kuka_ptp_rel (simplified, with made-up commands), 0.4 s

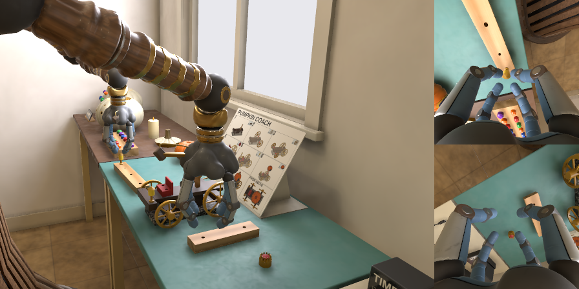R joints 88 86 -115 113 76 -68 6, 493 -539 148, 0 1 -100, 93 38 0, 65, tips 0 -42 179, 43 0 179, 0 43 179, -43 0 179. L joints 64 68 -122 132 52 -83 107, 416 197 96, 0 0 -100, -87 -50 0, 31, tips 0 25 178, 25 0 179, 0 -26 179, -25 0 179. Torso joints 462. Base. Camera 196 -1237 546, 39 87 -29, 91 -40 3

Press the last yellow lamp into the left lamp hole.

R: GRIP(65.1)
L: PTP_REL {A1 0.17, A2 -1.60, A3 -2.29, A4 -2.66, A5 -2.40, A6 1.79, A7 -0.99}
L: GRIP(25.4)
L: SET_thumb({thumb_x 0.0, thumb_y -3.1, thumb_z 0.0})
L: SET_index({index_x -4.4, index_y 0.0, index_z 0.1})
L: SET_middle({middle_x -0.1, middle_y 4.6, middle_z 0.6})
L: SET_ring({ring_x 4.4, ring_y 0.0, ring_z 0.0})
